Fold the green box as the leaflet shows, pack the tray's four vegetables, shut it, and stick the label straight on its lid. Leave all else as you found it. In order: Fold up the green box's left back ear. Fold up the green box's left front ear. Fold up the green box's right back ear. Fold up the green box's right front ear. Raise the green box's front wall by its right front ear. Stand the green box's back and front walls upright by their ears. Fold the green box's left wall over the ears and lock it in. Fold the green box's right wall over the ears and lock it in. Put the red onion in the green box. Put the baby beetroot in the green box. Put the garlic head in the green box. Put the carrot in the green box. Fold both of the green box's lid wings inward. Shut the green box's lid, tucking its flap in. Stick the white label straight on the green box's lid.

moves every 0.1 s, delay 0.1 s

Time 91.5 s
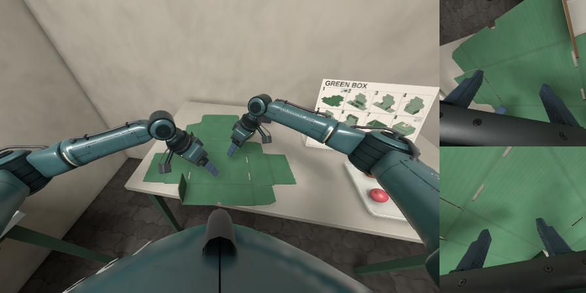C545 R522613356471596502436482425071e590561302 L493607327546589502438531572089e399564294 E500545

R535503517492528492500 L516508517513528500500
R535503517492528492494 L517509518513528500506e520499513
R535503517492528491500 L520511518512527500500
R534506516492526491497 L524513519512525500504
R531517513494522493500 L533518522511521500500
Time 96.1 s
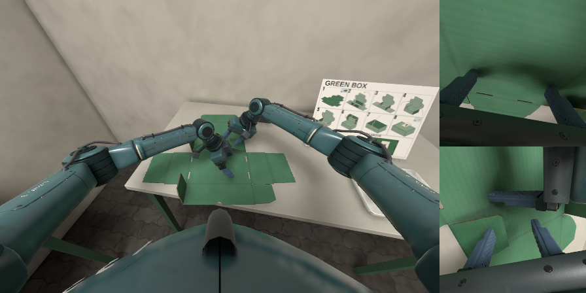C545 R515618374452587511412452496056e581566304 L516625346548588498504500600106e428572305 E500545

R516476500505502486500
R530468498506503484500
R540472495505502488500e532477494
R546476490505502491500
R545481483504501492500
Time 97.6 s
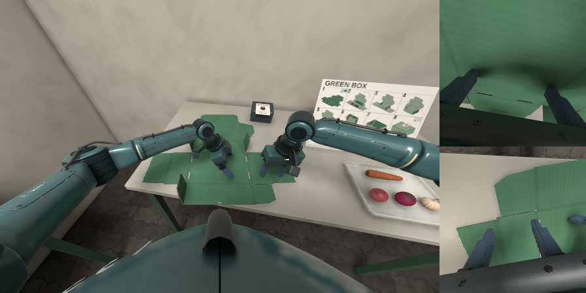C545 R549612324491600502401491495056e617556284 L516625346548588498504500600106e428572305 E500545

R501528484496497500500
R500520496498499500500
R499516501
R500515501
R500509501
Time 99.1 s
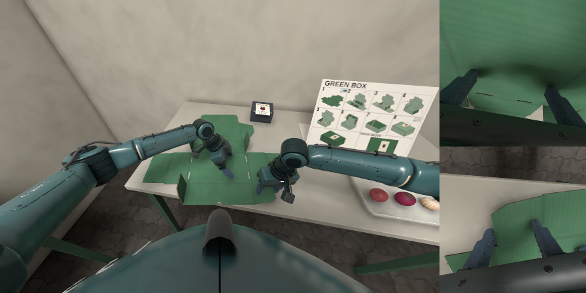C545 R546625316492599506401493489058e618562281 L516625346548588498504500600106e427572305 E500545

R495497502
R495499502502499502500
hold
hold
R493496502505502503500
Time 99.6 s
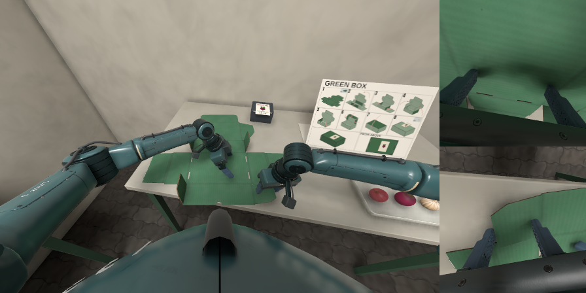C545 R546624316492599515401493489058e619561279 L516626346548588498504500600106e427572305 E500545

R491491503509506503500
R489487504506510502500
R487485504502512502500
R483483503
R479482501500499502500
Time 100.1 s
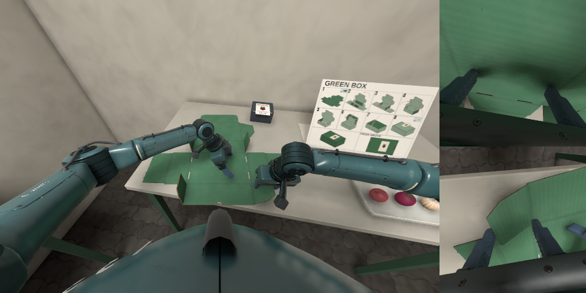C545 R543617317495597525400494505058e618562281 L516626346548588498504500600106e427572305 E500545

R475484500500496502500
R474488500500496502500
R471494500498497507500e486500513
R468499499496497511500
R468504499495497514500
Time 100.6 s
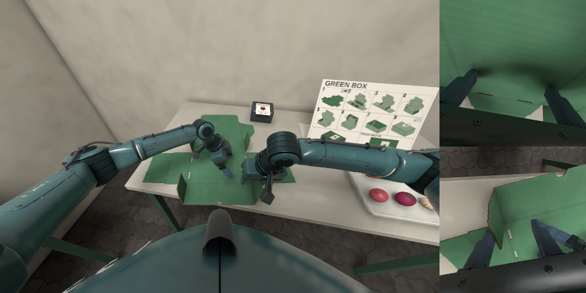C545 R531610316489597523401489500056e610561289 L516625346548588498504500600106e428572305 E500545

R470507499495497517500
R474513500495497518500
R478518500496497517500
R485521501496498517500
R493518501496498514500
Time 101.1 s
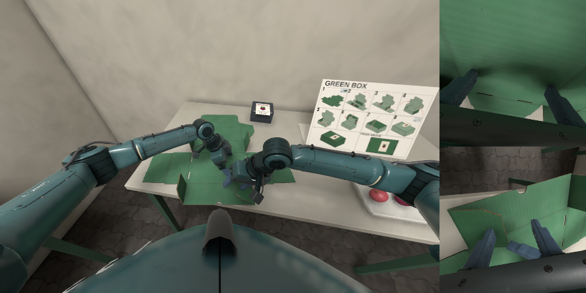C545 R514617316457589513410457496056e609569287 L516625346548588498504500600106e428572305 E500545

R506496501500500499500
R518473501505501484507
R524470501505492483500
R528477500503481488511
R531482500502475492500
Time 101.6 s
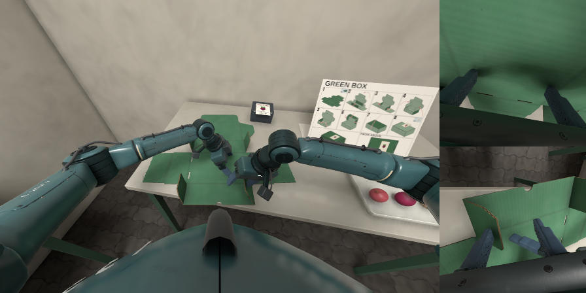C545 R521609315465593513407467486068e611565287 L516625346548588498504500600106e428572305 E500545

R531484500501474493507
R530485500501474493500e513480493
R526488500501473493506
R516494501501473493500
R506499501502474492505
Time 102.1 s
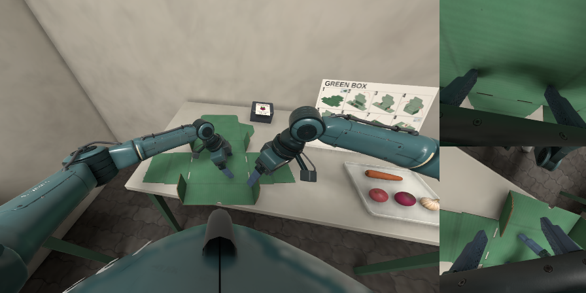C545 R536601314475597501422480441084e618555284 L516626346548588498504500600106e428572305 E500545

R501502501503475491500
R500503502503475492506
R500502503503474492500
R500503502503474492505
R500506502503475493500
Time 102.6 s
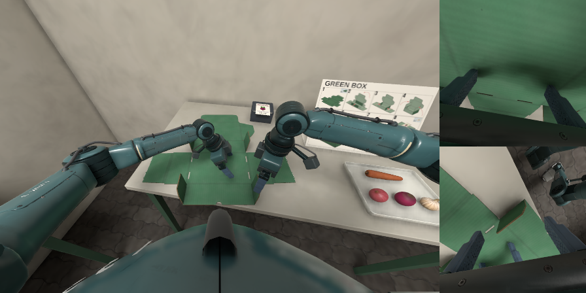C545 R536602314492600498457494410099e612553290 L516626346548588498504500600106e428572305 E500545

R500512502503476493500
R500529501502477496500e493507504
R500543501500481499500e497514499
R500532501500488500500
R500512501
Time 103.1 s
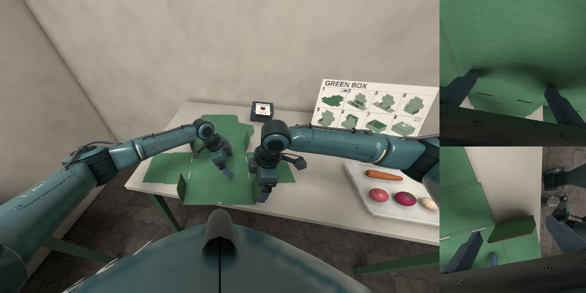C545 R536613315500600500495500400100e607556293 L516625346548588498504500600106e428572305 E500545

hold
hold
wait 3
R501501502
hold
hold
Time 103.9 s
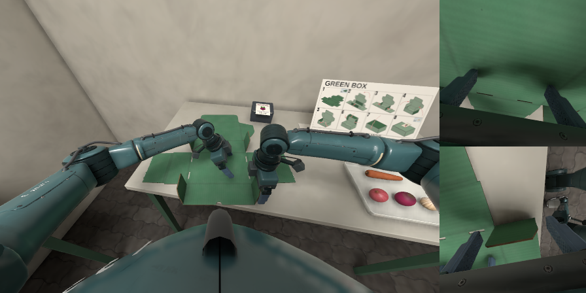C545 R536616315500600500498500400100e607557293 L516625346548588498504500600106e428572305 E500545

hold
R499501509
R499500517
R499494518
R500487516
R500482521
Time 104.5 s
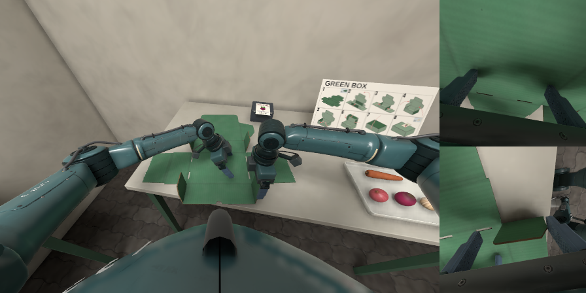C545 R536615319500600499498499400101e606557294 L516625346548588498504500600106e428572305 E500545

R501481527
R501484531
R501488534
R500493535
R500497536503501500500
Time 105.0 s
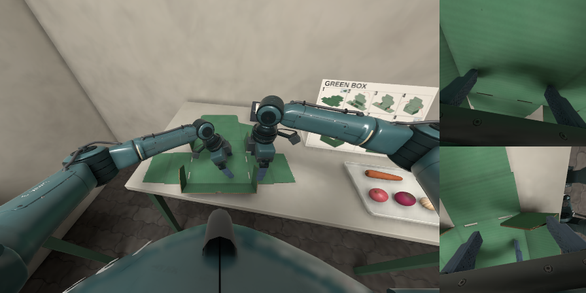C545 R536606330500600498498499400101e602552298 L516626346548588498504500600106e428572305 E500545

R500500535508501500500
R500503535513500500500e496496503
R500509533515500500500
R500511528512500500500
R501499509502500500500
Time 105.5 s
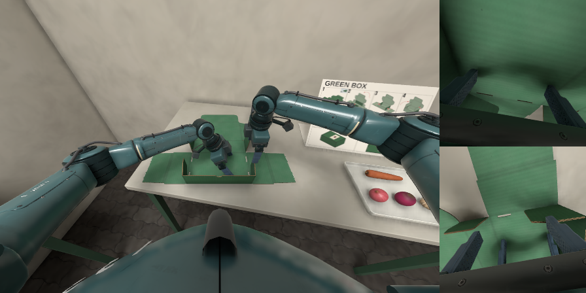C545 R536604350501599514498514401100e598551301 L516625346548588498504500600106e428572305 E500545

R503485496493500500500
R503482509491500500500
R501490529493500500500
R500500540494500500500
R500508543495500500500
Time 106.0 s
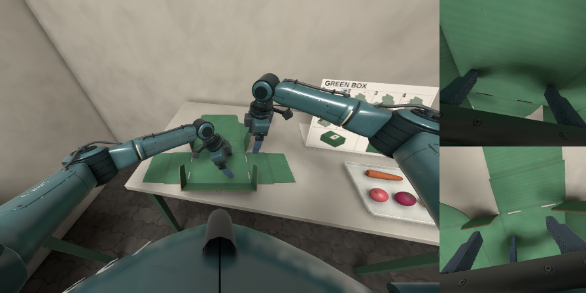C545 R537599357500600506497506400100e592548304 L516625346548588498504500600106e428572305 E500545

R500516541497500501500
R500524534498500501500
R501535520
R501540508
R501528502
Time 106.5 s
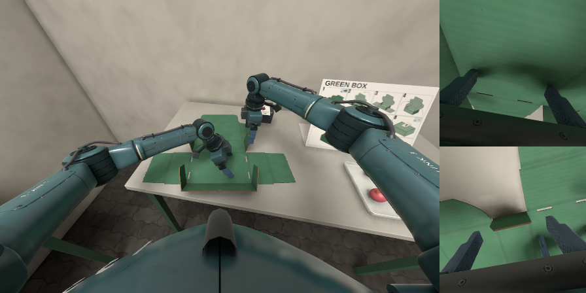C545 R537609375499600499497499400100e574551310 L516625345548588498504500600106e428572305 E500545

R500510501
hold
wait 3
R501502501
hold
hold
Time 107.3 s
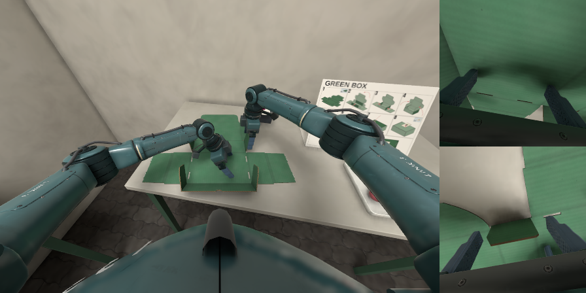C545 R538616375500600500497500400100e573555309 L516625346548588498504500600106e428572305 E500545

hold
R500502493e509496500
R500501486500499500503e518498497
R501494485
R500488484499500500505
R500484479
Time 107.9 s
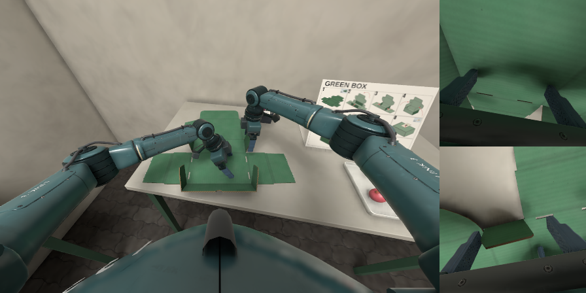C545 R537615371500600502498502400101e579554308 L516626345548588498504500600106e428572305 E500545

R500484474498500500507
R500486470497500500500
R500489468496500500500
R500493466492499500500
R499495466488499500500e508496497
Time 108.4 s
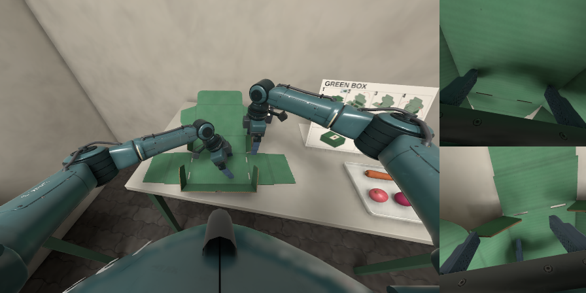C545 R537605358500600502497502400109e590551305 L516626345548588498504500600106e428572305 E500545

R499499466485500500500
R500503467483500500500
R500508468481500500500
R500512472482500500500
R500511484488500500500
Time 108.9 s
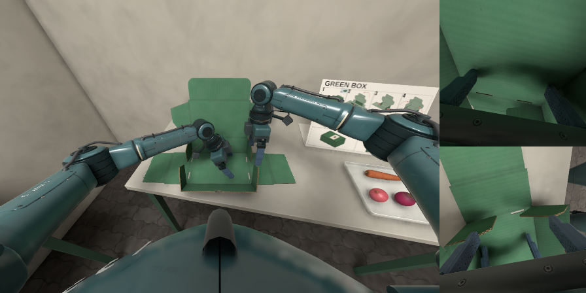C545 R536603340499598478498478402108e593551304 L516626345548588498504500600106e428572305 E500545

R500507494
R500508495495499499500
hold
hold
R502510494497500500500
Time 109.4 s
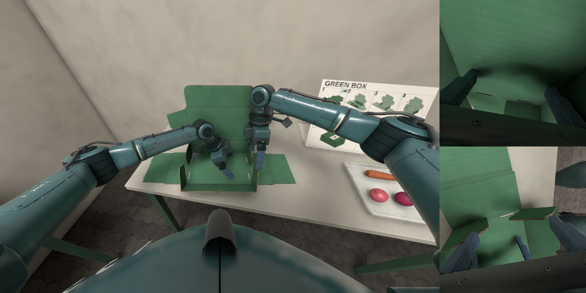C545 R536604337500596472498472404109e592552304 L516626345548588498504500600106e428572305 E500545

R503512493500500501494
R504513494500500500500
R503513496498500499481
R502511503496500499500
R500510508494500500477
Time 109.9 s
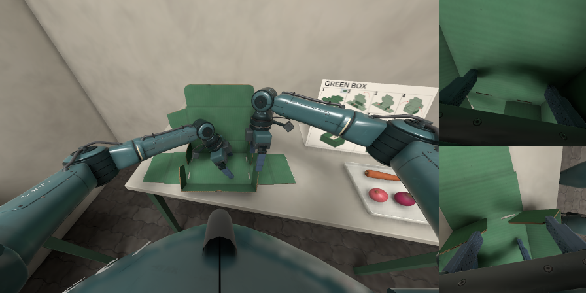C545 R537606336499597477498477403095e595553302 L516626346548588498504500600106e428572305 E500545

R499510509494500500500
R498511509496500500478
R499512510
R499512510501500500479
R499513510505501500500
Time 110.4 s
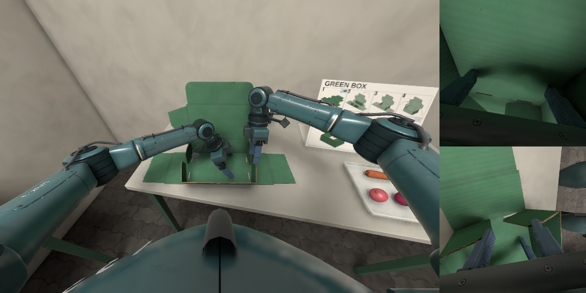C545 R536607340499595469498469405055e590554305 L516626346548588498504500600106e428572305 E500545

R499514509509500500485
R500514508513500500500
R501513507515500500490
R501513505510500500500
R501511502503500500490
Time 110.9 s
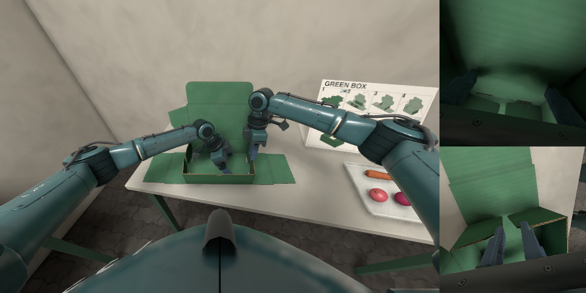C545 R536609344499599486498486401020e593554303 L516626346548588498504500600106e428572305 E500545

R501511501
R501509501500500500500
R501508500
hold
hold
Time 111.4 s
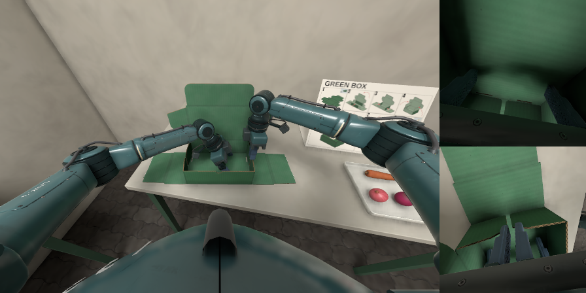C545 R536610344499599490497490401009e594554303 L516626345548588498504500600106e428572305 E500545

R501509500 L500501501
R501511500 L497486502500499502483
L484468501501498504500e485478505
R501510500500500499500 L468458498500498507473
L457460495496491511500
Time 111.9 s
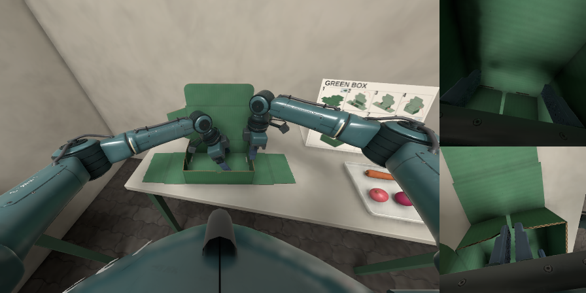C545 R535610344499599490497490401008e594554302 L511616345544590499503499600091e425568306 E500545

L451465494494483513483
L447471493493478513500
L445478494492475512494
L444487497493472510500e469483486
L443495500494470509495
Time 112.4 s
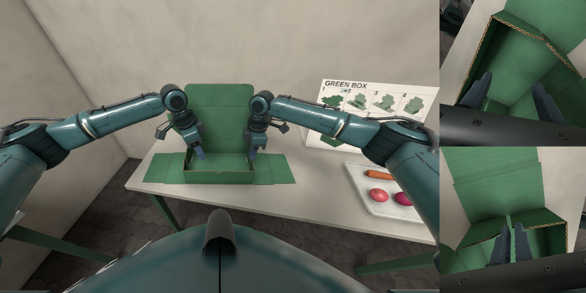C545 R536610344500600490497490401008e593554302 L486601342524597501471506596064e409555304 E500545

L443499501494470508500
L444501502495470507500
L444507504495470506500
L444515505495470504500
L446524507495470502500e481501481
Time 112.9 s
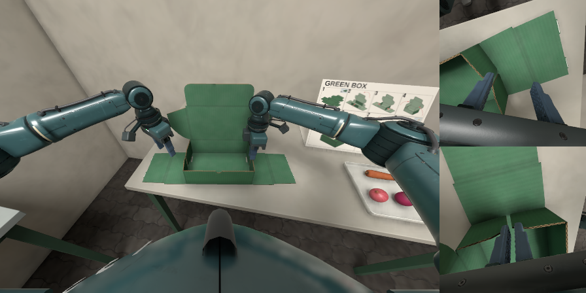C545 R536610344500600490497490401008e593554302 L452601343509600501419507559059e394551294 E500545

Re500501500 L450532508495470501497
L463542508495475501500
L478548506494481501500
L492536503496490501500
L499521501
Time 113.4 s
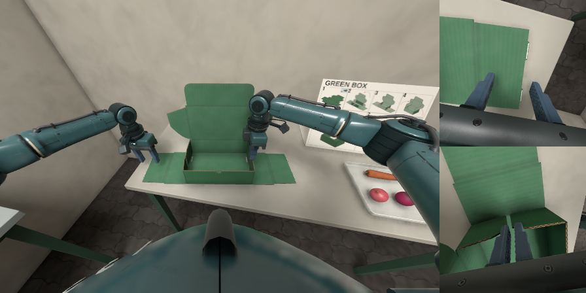C545 R536610344500599490497490401008e594553303 L432621347508600494402509515056e388555287 E500545

L502515501500500500500
L502514501
L501509501
hold
hold
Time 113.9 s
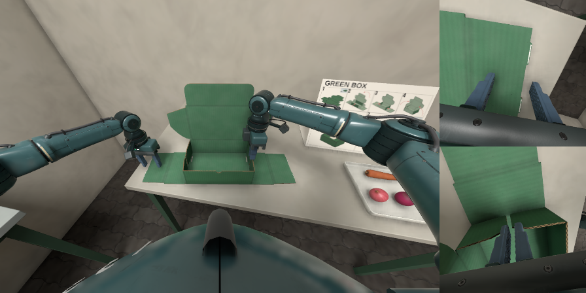C545 R535610344499600490497490401008e593553303 L432626347507600494401508514056e390559288 E500545

L507504500
L513502500
L513499500502501498500
L507496501506501498500
L503492501511501497500
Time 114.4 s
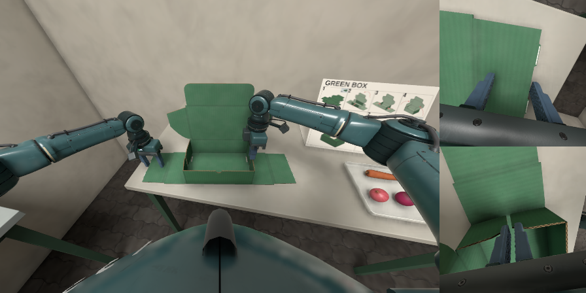C545 R535610344499599490497490401008e594553303 L435626347507600496401507514056e390559288 E500545

L504490501514500497500
L506488501514497497500
L508486502511493498500
L510484503506489499500
L513482504502488499500
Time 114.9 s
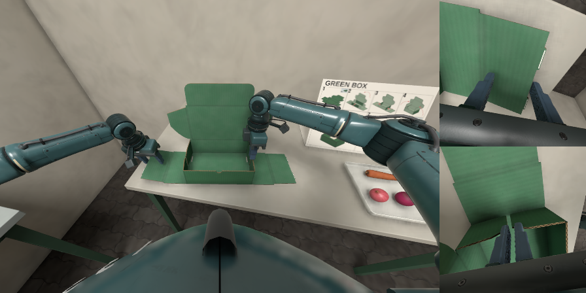C545 R536610344500599490497490401008e594553303 L437620347508598520401507508057e383557281 E500545

L518480502
L524479500500502499500e506493510
L529482500500505500500e511494515
L532487500500503501500e514496518
L533493500500502501500
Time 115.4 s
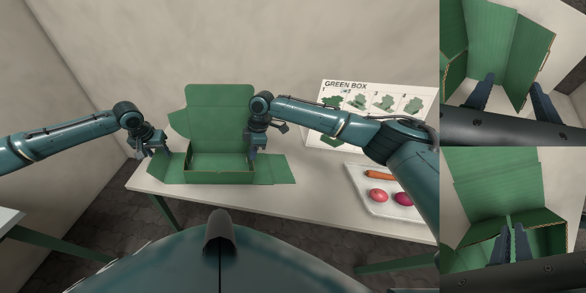C545 R536610344500600490497490401008e594554303 L447610347506598521400506503056e386555285 E500545

L530498500500501501492
L513504500499500503500
L495510501499499505487
L486512501500498507500
L486511501500498507500
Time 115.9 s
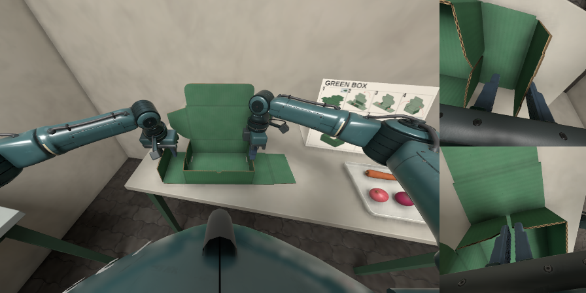C545 R535610344500599490497490401008e593553303 L454610347500598521400500503041e393555292 E500545

L492507501500499504500
hold
hold
L501501501500500500460
hold
hold
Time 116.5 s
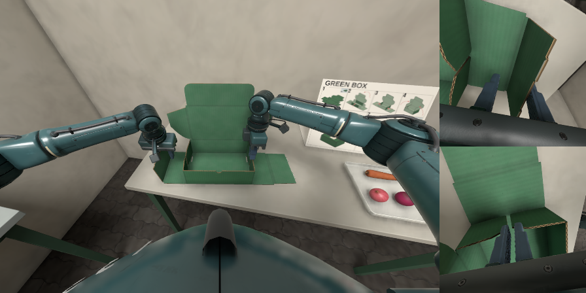C545 R535610344500599490497490401008e594553303 L450613347494598521400493502040e393555292 E500545

hold
hold
hold
hold
L501501501
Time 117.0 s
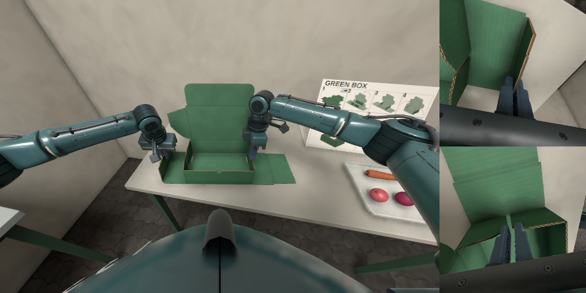C545 R536610344500599490497490401008e594553303 L450613347493597521400493502003e393555292 E500545

hold
hold
L506488502500499501500
L511475502500499503500
L517471502500499503500
L521473502500498503500
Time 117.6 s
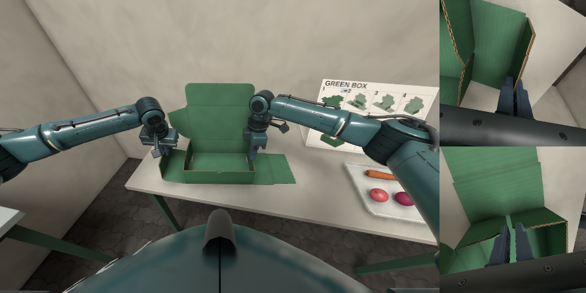C545 R536610344500599490497490401010e594553303 L452606347489597521401488502002e395553294 E500545

L527477502500497505500
L529481501500496509500e533486524
L533486501500496511500e540485525
L534490501501496511500e543479523
L535494501501495511500e548476521
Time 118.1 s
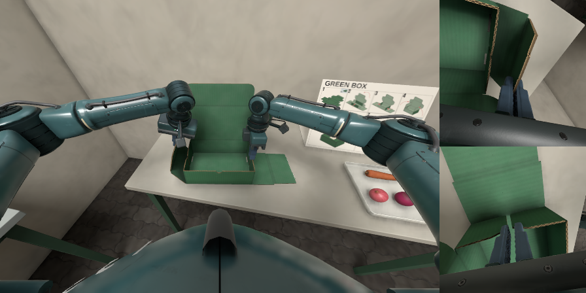C545 R535610344500600490497490401008e594553303 L466595347470593521405469499003e411546306 E500545

L532498501501495510517e547478515
L520500501501496506500e530486508
L507500501
hold
L497498501500500497500
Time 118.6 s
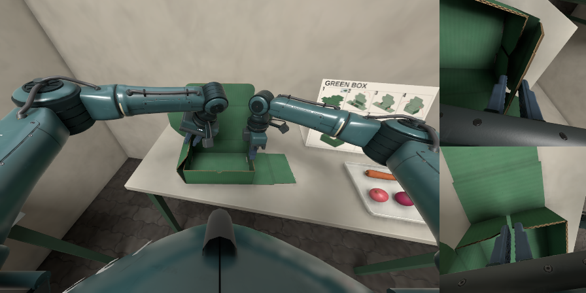C545 R535610344500599490497490401008e594553303 L476593347457588520410457494020e429537312 E500545

L482488502500503487500e460483487
L463478503499505475496e428484472
L451479502497506471500e419498460
L447489502496505473497e427508453
L449501502495504475500
